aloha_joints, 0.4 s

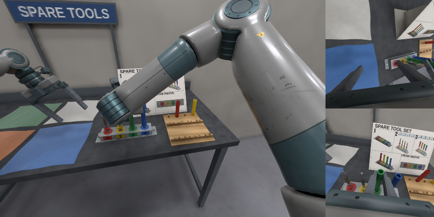R joints 126 5 -115 117 -122 80 -58, 645 39 148, 84 -4 -53, -4 -100 0, 21. L joints 116 45 -113 72 -49 82 -157, 691 308 130, 0 -42 -91, 1 -91 42, 128. Torso joints 552. Base. Head -11 32. Camera 144 -16 450, 83 -17 -53, -20 -98 0
[2.023, 0.790, -1.972, 1.262, -0.851, 1.425, -2.739, 1.00, 2.199, 0.083, -2.015, 2.050, -2.121, 1.393, -1.007, 0.16, 0.552, 0.000, 0.000, 0.000, -0.201, 0.550]

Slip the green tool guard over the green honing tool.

[2.023, 0.790, -1.972, 1.262, -0.851, 1.425, -2.739, 1.00, 2.180, 0.078, -2.027, 2.058, -2.144, 1.399, -0.986, 0.09, 0.552, 0.000, 0.000, 0.000, -0.201, 0.550]
